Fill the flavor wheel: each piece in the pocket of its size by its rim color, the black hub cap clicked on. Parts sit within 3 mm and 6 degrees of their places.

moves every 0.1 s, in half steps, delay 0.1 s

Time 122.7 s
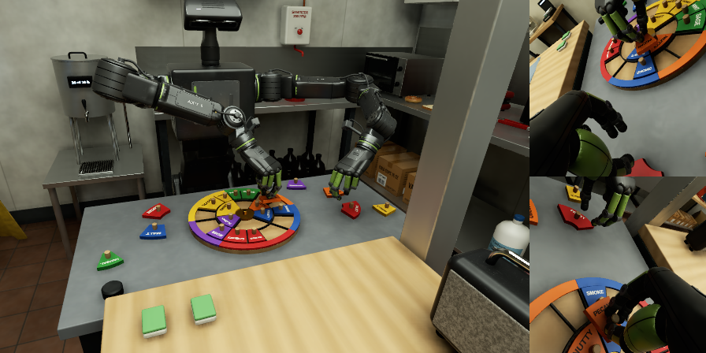C526 R509612460504600498588495454004t515536624i524555626m506554625r490542557l478541552e416538453 L564613464495600497579505561028t515475624i524432625m506432625r490460566l478461559e586556552

R509512522510494485500r500501499l500501499 L519500505501512498500
R498518506513498483500 L507498503501506498500
R496518500510500485500
R497514501506500489500e489528494 L499498502
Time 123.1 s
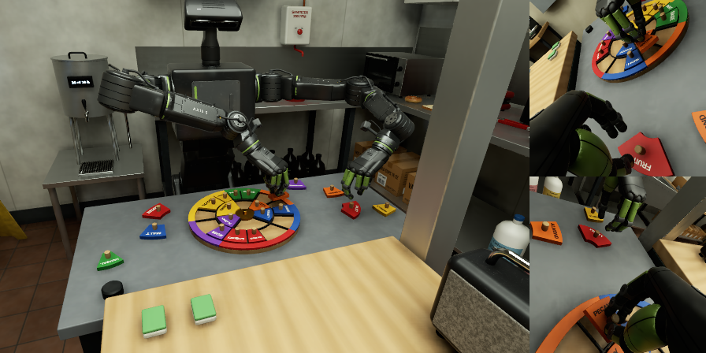C526 R513615466514599505590489458004t515536624i524555626m506554625r490542556l478542551e415545452 L571614466495600497585506552028t515475624i524432625m506432625r490460566l478461559e585557550

R499508502504500495500e494510498
Le499496497
R496500500
hold
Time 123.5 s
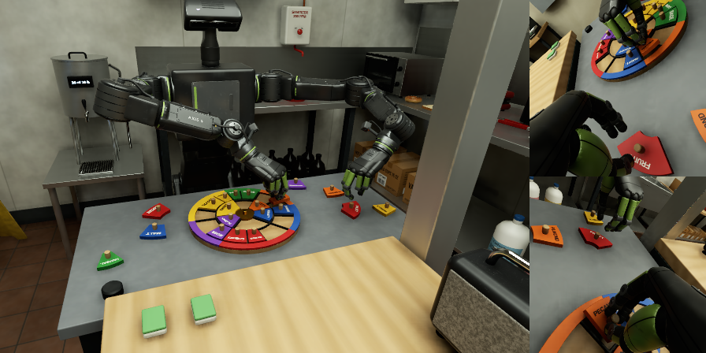C526 R514617466518598508590487458004t515536624i524555626m506554625r490542556l478542551e413548451 L572614466495600497585506552028t515475624i524432625m506432625r490460566l478461559e585557550

hold
hold
hold
R497498501 L495496502
hold
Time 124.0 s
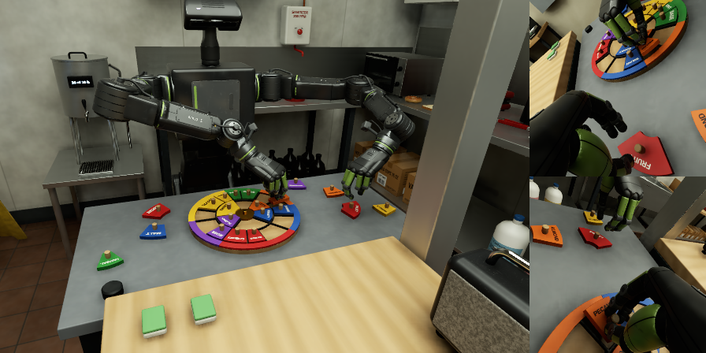C526 R513617466519598508590486458004t515536624i524555626m506554625r490542556l478542551e413548451 L571614466495600497585506552028t515475624i524432625m506432625r490460566l478461559e585556550

L496496500
hold
hold
R496502499496502499500 L496516505t500496500i500504500m500505500
R496506499494502498500 L495532509
